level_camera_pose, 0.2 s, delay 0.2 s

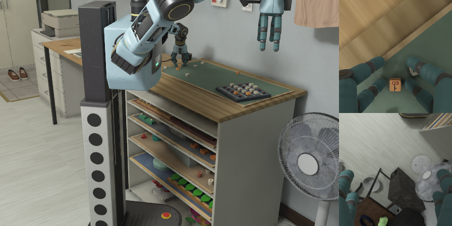R 291 239 1116, 0 100 0, 15 0 99, 112, tips 19 -66 131, 19 66 131, -19 66 131, -19 -66 131. L 68 605 2218, 1 93 36, 100 0 -3, 29, tips 19 23 131, 19 -23 131, -19 -22 131, -19 22 131. Base. Camera 636, 0 39 92, 100 -1 0
R573560529500600500515500599112t500500500i500500500m500500500r500500500 L517651805501593536600500497029t500500500i500500500m500500500r500500500 B500500500

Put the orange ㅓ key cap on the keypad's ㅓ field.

L517651804501594534600500497013t500490500i500508500m500508500r500492500
